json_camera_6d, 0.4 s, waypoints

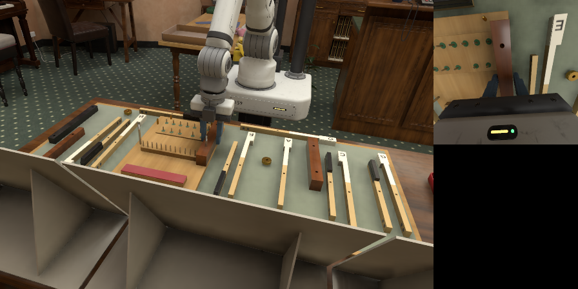R -16 -18 891, -5 83 55, 97 17 -18, 33. Base. Camera 529, 4 -83 -55
{"arm": {"position": [-0.016, -0.018, 0.891], "rotation": [0.241, -0.529, 0.814, 0.969, 0.171, -0.176], "gripper": 0.033}, "base": [0.000, 0.000, 0.000]}

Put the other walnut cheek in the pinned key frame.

{"arm": {"position": [0.005, -0.045, 0.869], "rotation": [0.240, -0.528, 0.815, 0.970, 0.171, -0.175], "gripper": 0.033}, "base": [0.000, 0.000, 0.000]}
